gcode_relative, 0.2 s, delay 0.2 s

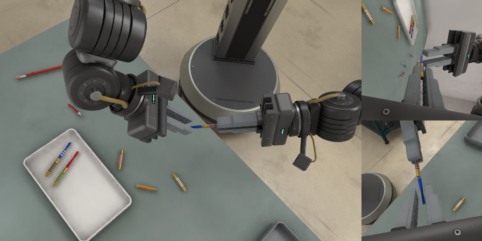R 648 -324 136, -1 75 -66, 100 5 5, 13. L 644 -249 140, 6 -97 -25, -19 -26 95, 6. Camera 875 -381 636, -42 9 -90, -4 99 11

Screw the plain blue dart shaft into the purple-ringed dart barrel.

T1 G91 G1 X-0.6 Y0.5 Z-2.9 A0.0 B0.0 C0.0 S12.3
T2 G91 G1 X0.0 Y0.0 Z0.0 A0.0 B0.0 C0.0 S0.2
